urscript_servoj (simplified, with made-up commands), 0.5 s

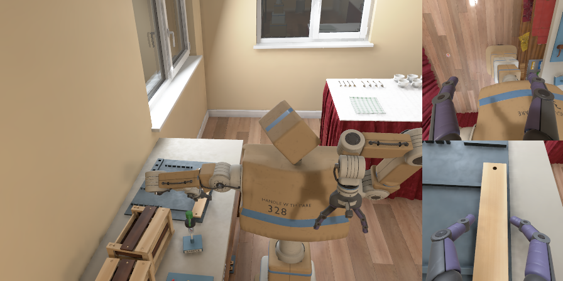R joints -3 82 -135 111 13 -26 1, -329 -465 31, -61 2 -79, 3 100 0, 65, tips 0 -41 146, 0 41 147. L joints 152 16 -94 108 -84 60 -87, 250 132 439, 0 0 -100, 0 -100 0, 126, tips 0 75 146, 0 -74 147. Torso joints 533. Base. Camera 1132 -88 1271, -85 -17 -50, -17 98 -6
right: servoj([-0.0585, 1.4310, -2.3614, 1.9460, 0.2303, -0.4625, 0.0209])
right: rq_move(123)
right: set_thumb([0.000, -0.041, 0.146])
right: set_index([0.000, 0.041, 0.147])
left: servoj([2.6464, 0.2878, -1.6407, 1.8819, -1.4624, 1.0407, -1.5231])
left: rq_move(0)
left: set_thumb([0.000, 0.075, 0.146])
left: set_index([0.000, -0.074, 0.147])
set_torso([0.533])
set_base([0.000, 0.000, 0.0000])

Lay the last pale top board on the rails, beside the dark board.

right: servoj([-0.0815, 1.4252, -2.3268, 1.9366, 0.2159, -0.4620, 0.0289])
right: rq_move(154)
right: set_thumb([0.000, -0.029, 0.146])
right: set_index([0.000, 0.029, 0.147])
left: servoj([2.6483, 0.2870, -1.6417, 1.8798, -1.4639, 1.0424, -1.5257])
